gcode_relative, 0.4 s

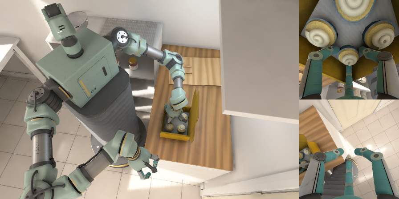R 513 -144 268, 42 6 -91, -46 -84 -27, 33, tips 0 -25 147, 21 12 147, -22 12 147. L 406 214 48, -13 4 -99, 25 -97 -7, 57, tips 0 37 147, 31 -18 147, -32 -18 147. Base. Camera 602 -230 1099, -31 38 -87, 79 61 -2

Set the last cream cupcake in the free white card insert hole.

T1 G91 G1 X0.0 Y0.0 Z0.0 A0.0 B0.0 C0.0 S33.3
T2 G91 G1 X-0.1 Y0.1 Z22.4 A0.0 B0.0 C0.0 S57.3
